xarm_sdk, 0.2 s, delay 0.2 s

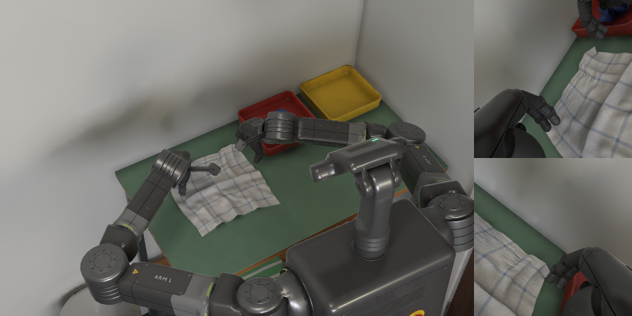R 586 -38 76, 5 0 -100, 100 7 5, 46, tips 15 16 124, 23 77 125, 6 77 125, -10 40 66, -22 39 60. L 569 164 80, 4 -2 -100, -89 46 -5, 46, tips 15 -16 124, 24 -77 125, 6 -77 125, -10 -40 67, -21 -39 60. Base. Camera -581 574 1588, 58 -29 -76, -45 -89 -1
right.set_servo_cartesian([586.0, -38.1, 76.2, 177.3, 0.0, 93.7])
right.set_gripper_position(408)
right.move_thumb(15.0, 16.1, 124.2)
right.move_index(23.4, 76.9, 125.0)
right.move_middle(6.2, 77.4, 125.3)
right.move_ring(-9.9, 40.2, 65.8)
right.move_little(-21.6, 39.3, 59.5)
left.set_servo_cartesian([568.9, 164.3, 80.2, -177.3, 0.3, -117.3])
left.set_gripper_position(407)
left.move_thumb(15.0, -16.1, 124.4)
left.move_index(23.9, -77.0, 125.4)
left.move_middle(6.3, -77.2, 125.2)
left.move_ring(-9.8, -40.2, 66.6)
left.move_little(-21.4, -39.1, 59.9)
base.move(0.0, 0.0, 0.0)

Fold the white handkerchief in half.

right.set_servo_cartesian([560.8, -40.4, 81.7, 177.3, 0.0, 93.2])
right.set_gripper_position(410)
right.move_thumb(14.6, 16.3, 124.2)
right.move_index(23.4, 77.1, 125.0)
right.move_middle(6.2, 77.4, 125.4)
right.move_ring(-9.9, 40.1, 65.7)
right.move_little(-21.4, 39.3, 59.6)
left.set_servo_cartesian([561.4, 162.6, 81.6, -176.8, 0.4, -110.4])
left.set_gripper_position(404)
left.move_thumb(15.2, -16.0, 124.4)
left.move_index(23.8, -77.0, 125.5)
left.move_middle(6.3, -77.0, 125.2)
left.move_ring(-9.9, -40.0, 66.9)
left.move_little(-21.1, -38.9, 60.3)
base.move(0.0, 0.2, 0.0)
